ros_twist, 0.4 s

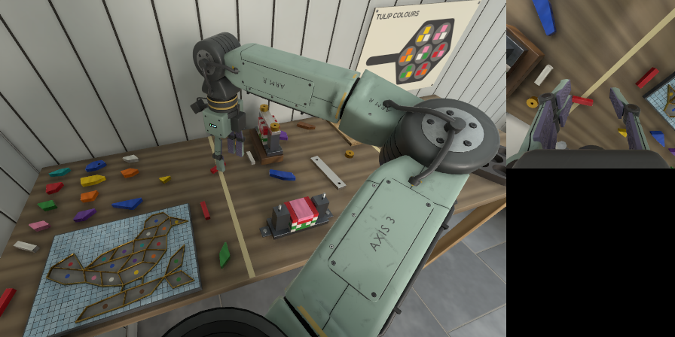R 673 -96 86, -1 0 -100, -70 72 1, 59. Base. Camera 234 -25 486, 67 -21 -71, -30 -95 0

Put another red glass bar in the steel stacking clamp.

twist: {linear: {x: 0.122, y: 0.058, z: -0.044}, angular: {x: -0.01, y: 0.01, z: -0.54}}
gripper: {position: 0.062}
cmd_vel: {linear: {x: 0.000, y: 0.000}, angular: {z: 0.000}}
